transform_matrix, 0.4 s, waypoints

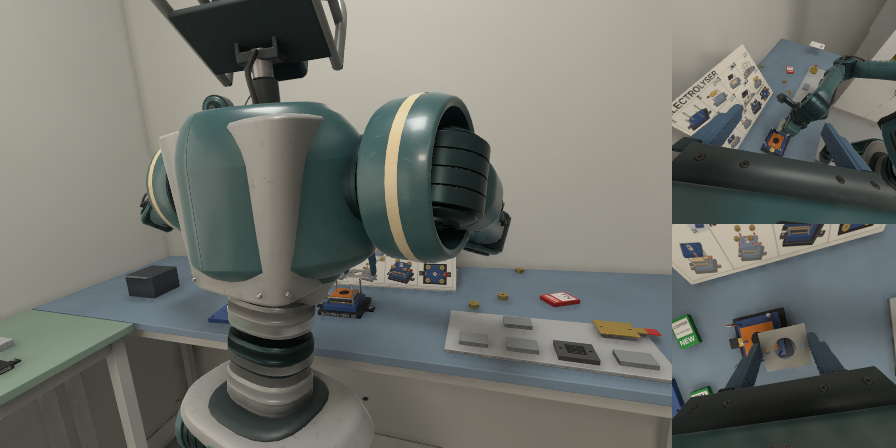R 396 109 120, 33 8 -94, 26 -97 0, 63. L 330 230 428, 48 -67 -56, -85 -51 -12, 110. Base. Camera -317 -357 419, 79 58 -20, 58 -81 -8
right matrix: 0.908 0.258 0.331 0.396 0.244 -0.966 0.084 0.109 0.342 0.005 -0.940 0.120; gripper: 0.063
left matrix: 0.203 -0.852 0.482 0.330 -0.538 -0.509 -0.672 0.230 0.818 -0.123 -0.562 0.428; gripper: 0.110
base: 0.000 0.000 0.000

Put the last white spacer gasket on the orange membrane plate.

right matrix: 0.906 0.260 0.334 0.399 0.244 -0.966 0.090 0.165 0.346 0.000 -0.938 0.099; gripper: 0.058
left matrix: 0.203 -0.852 0.482 0.330 -0.537 -0.508 -0.673 0.230 0.819 -0.123 -0.561 0.428
